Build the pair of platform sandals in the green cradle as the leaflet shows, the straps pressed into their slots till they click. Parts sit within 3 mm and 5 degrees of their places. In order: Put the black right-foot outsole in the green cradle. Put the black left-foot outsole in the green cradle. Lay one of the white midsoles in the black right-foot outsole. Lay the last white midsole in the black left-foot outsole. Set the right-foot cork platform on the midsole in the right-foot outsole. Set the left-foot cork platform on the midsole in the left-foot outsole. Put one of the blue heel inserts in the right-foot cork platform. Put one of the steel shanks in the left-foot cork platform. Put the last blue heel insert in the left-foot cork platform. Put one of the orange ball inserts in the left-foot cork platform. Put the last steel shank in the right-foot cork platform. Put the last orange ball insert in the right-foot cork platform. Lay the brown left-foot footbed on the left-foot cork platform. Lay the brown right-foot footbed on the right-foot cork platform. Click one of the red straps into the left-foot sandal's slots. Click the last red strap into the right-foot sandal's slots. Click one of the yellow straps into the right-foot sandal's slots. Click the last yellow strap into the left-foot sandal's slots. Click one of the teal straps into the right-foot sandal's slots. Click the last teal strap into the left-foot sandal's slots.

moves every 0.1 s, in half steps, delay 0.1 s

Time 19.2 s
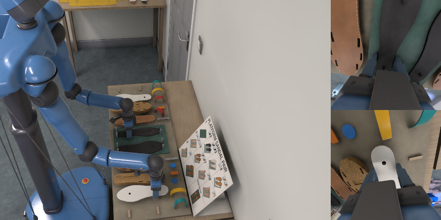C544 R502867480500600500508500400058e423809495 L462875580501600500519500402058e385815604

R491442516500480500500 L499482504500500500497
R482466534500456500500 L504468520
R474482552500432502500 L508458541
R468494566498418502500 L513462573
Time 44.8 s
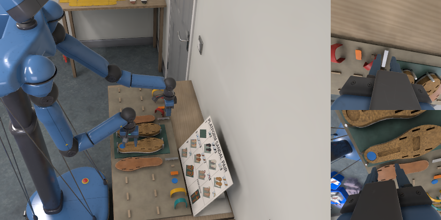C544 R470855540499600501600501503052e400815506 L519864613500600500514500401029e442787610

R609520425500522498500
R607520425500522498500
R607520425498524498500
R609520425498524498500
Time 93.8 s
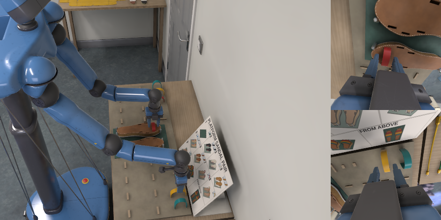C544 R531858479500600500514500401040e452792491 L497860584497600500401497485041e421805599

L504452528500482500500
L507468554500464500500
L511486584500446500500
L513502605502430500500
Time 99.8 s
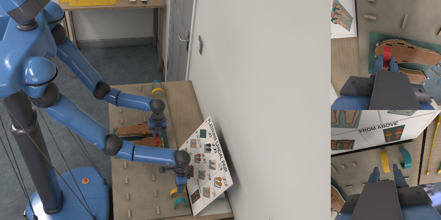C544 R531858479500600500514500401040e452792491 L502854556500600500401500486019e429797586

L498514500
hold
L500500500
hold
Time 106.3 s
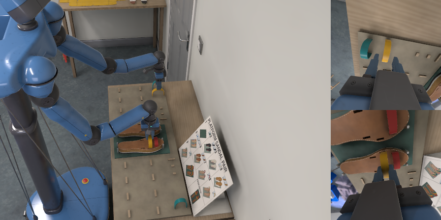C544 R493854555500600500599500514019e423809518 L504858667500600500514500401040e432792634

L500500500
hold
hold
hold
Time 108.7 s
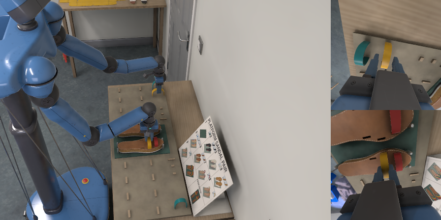C544 R492858555500600500599500514019e422809518 L504866667500600500515500401040e433791634

R500512500
R498514500
R498518500
R498524500500500500500
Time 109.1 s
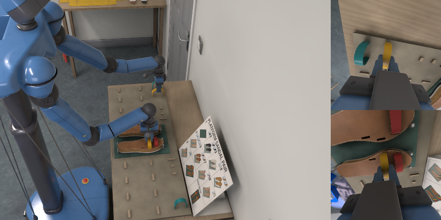C544 R492859555500600500599500514019e422809518 L504866667500600500515500401020e433791634

L502502500
hold
hold
hold
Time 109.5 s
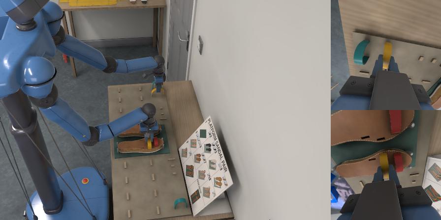C544 R492859555500600500599500514019e422809518 L504866667500600500515500401019e433791634

hold
R498522500
L507502503
hold
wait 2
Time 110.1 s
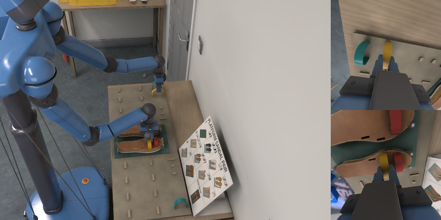C544 R492859555500600500599500514019e422809518 L504866667500600500515500401019e434790635

R498514500 L502488502
R498506500500500500511 L502470498500502500500
R498504500 L495450485500514500500
R498502500 L481438465500528500500
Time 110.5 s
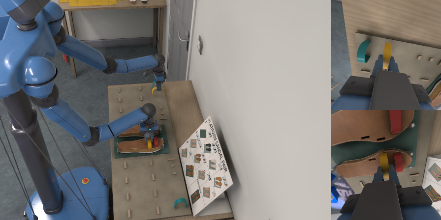C544 R492859555500600500599500514019e422810518 L504861667501600500513500401019e433792634

L467442437500548500500
R498500500 L456458413500568502500
R500490500 L453474399500578502500
R502476498500500500510 L456486395498582502500
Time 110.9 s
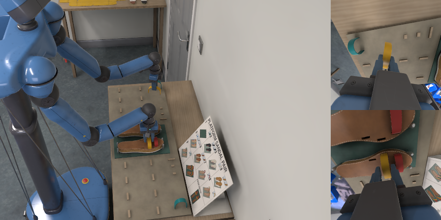C544 R492859555500600500599500514030e421810518 L497850652501600501472501404019e423801626

R505456487500506500500 L462492391498582502500
R514444469500516500500 L467494388500582502500
R530452435500530500500 L473494387500582500500
R544470403500546500500 L479494388498580500500
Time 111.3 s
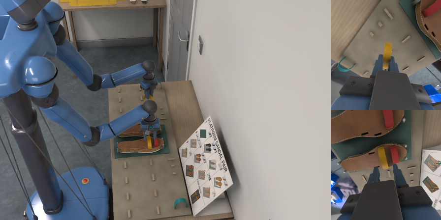C544 R494849550500600500600500505040e423809517 L489848628501600501422501438019e413808615

R551488388500554500500 L487494386498570502500
R554502381500556500500 L495494385500554500500
R554508381500558500500 L501498385500534500500
R554510381498558500500 L504504389498516500500
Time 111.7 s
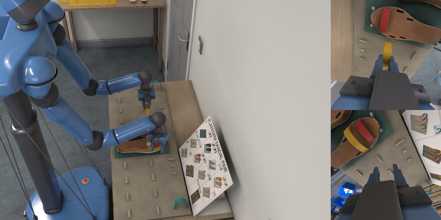C544 R505848525500600501594500465040e428808510 L487847603501600501402501480019e410810607

R556510381498558500500 L507518405498506500500
R554512381500558500500 L508530427
R554510381500558498500 L506532458
R554510381498556498500 L501526484
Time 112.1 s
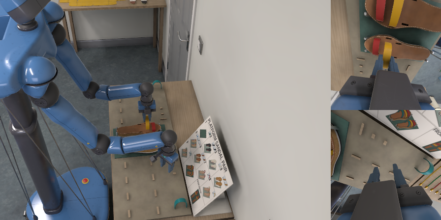C544 R517850499500600501570501428040e437804501 L488851584500600500401500485019e412809600

R554510381498556500500 L500514498
R552510383498556500500
R547508397498550498500
R538508415500542498500 L500500500
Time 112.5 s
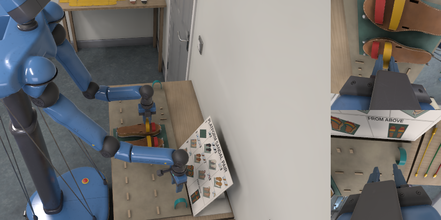C544 R528852473499600500534501406040e449794490 L489854584500600500401500485019e411809600

R526510448500526498500
R512512477498512498500
R503508495
hold
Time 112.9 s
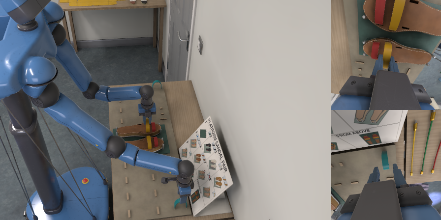C544 R533855463500600500517500401040e456785483 L489854583500600500401500485019e411809600

hold
hold
hold
hold
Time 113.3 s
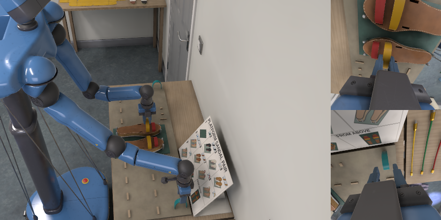C544 R533855463500600499517500401040e456785483 L489854584500600500401500485019e411809600

hold
L498498498
L496498499
hold
hold
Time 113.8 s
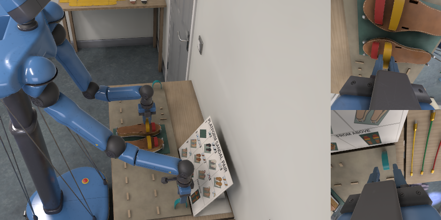C544 R533855463500600499517499401040e456785483 L488854583500600500401500485019e411809600

hold
R500506500502504500500 L500504500
R498514500502506500500 L500508498500498500500
R498526500500506500500 L500510498
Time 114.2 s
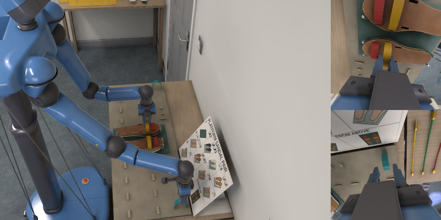C544 R533856463500600500515500401040e457785483 L488854583500600500401500485019e411809600

R500534500 L500512500
R502528500 L498512500
R500518500 L498510500
L500506500
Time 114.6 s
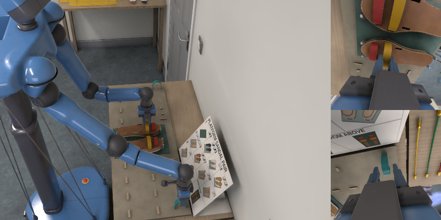C544 R533862463500600500514500401040e458783483 L488857583500600500401500484019e410810600

hold
L500498500500500500500
hold
R500500500500500500460 L500500500
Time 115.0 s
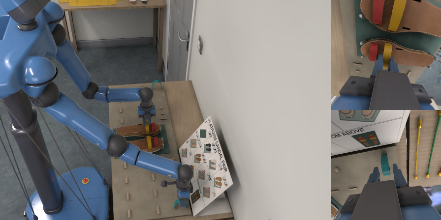C544 R533863463500600500514500401040e458783483 L488857583500600500401500484019e410810600

L500506500
L500510500
L500512500
L500514500
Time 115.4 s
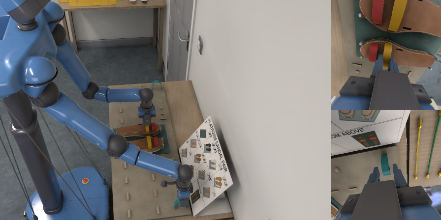C544 R533863463500600500514500401040e458783483 L488859583500600500401500484019e410810600

L500518500
L500522500
hold
hold
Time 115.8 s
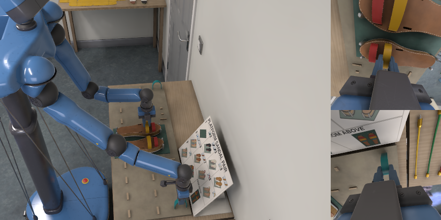C544 R532862463500600500514500401019e458783483 L488859583500600500401500484019e411809600

hold
hold
hold
R506504499
R508506498
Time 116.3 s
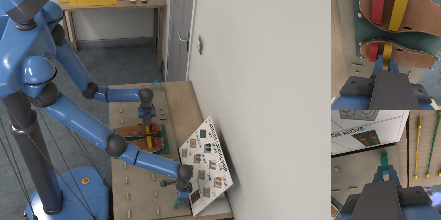C544 R532863463500600500514500401019e458783483 L488859583500600500401500484019e411809600

hold
hold
R504490501 L500512498
R502474500 L500504498500500500511
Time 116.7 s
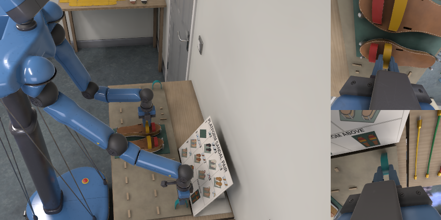C544 R533863463500600500514500401019e460781482 L488859583500600500401500484019e411809600

R490464502500492500500 L500502498
R471464506500482500500 L500500498
R444476513500468500500
R421488522500456502500
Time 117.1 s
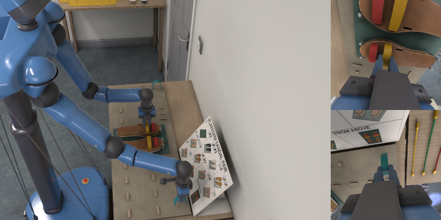C544 R531856464500600500520500402019e453789484 L488859583500600500401500484019e410810600

R408494539500446502500 L500494500
R405492556500438502500 L498484500500500500510
R411492573500434502500 L499466506500498500500
R422492587500434502500 L501448514500494500500
